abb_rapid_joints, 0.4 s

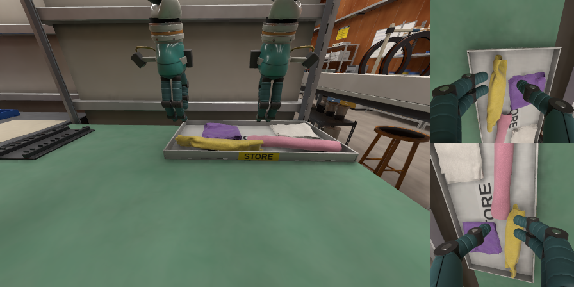R joints 104 45 -92 81 90 -70 -116, 587 -121 115, 27 -3 -96, -96 9 -27, 35, tips 0 -27 145, 12 25 147, -12 25 147. L joints 113 40 -107 77 -76 59 51, 592 84 116, 27 -3 -96, 96 -9 27, 44, tips 0 31 146, 12 -30 147, -12 -29 147. Torso joints 483. Base. Head 0 26. Camera 200 0 210, 90 0 -44, 0 -100 0
T_ROB_R: MoveAbsJ [103.5,45.4,-92.4,81.4,90.1,-69.6,-115.8], vmax, fine, tool0;
T_ROB_R: g_MoveTo 35.0;
T_ROB_R: Set_thumb [0.0,-26.7,145.4];
T_ROB_R: Set_index [11.5,25.4,147.1];
T_ROB_R: Set_middle [-11.5,25.3,146.8];
T_ROB_L: MoveAbsJ [112.7,39.7,-106.7,77.1,-76.2,58.8,51.4], vmax, fine, tool0;
T_ROB_L: g_MoveTo 43.7;
T_ROB_L: Set_thumb [0.0,31.2,145.7];
T_ROB_L: Set_index [11.5,-29.6,146.7];
T_ROB_L: Set_middle [-11.5,-29.5,146.5];
Set_torso [482.8];
Set_base [0.0,0.0,0.0];
Set_head [-0.1,25.8];

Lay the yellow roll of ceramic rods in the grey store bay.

T_ROB_R: MoveAbsJ [104.5,49.3,-93.2,88.2,90.0,-69.1,-114.2], vmax, fine, tool0;
T_ROB_R: g_MoveTo 112.9;
T_ROB_R: Set_thumb [0.0,-68.8,145.2];
T_ROB_R: Set_index [11.5,67.1,146.4];
T_ROB_R: Set_middle [-11.5,68.0,146.7];
T_ROB_L: MoveAbsJ [114.8,43.3,-107.8,84.5,-77.6,58.3,56.6], vmax, fine, tool0;
T_ROB_L: g_MoveTo 120.9;
T_ROB_L: Set_thumb [0.0,71.9,146.1];
T_ROB_L: Set_index [11.5,-69.5,147.1];
T_ROB_L: Set_middle [-11.5,-69.4,147.0];
Set_base [-0.1,0.0,0.0];
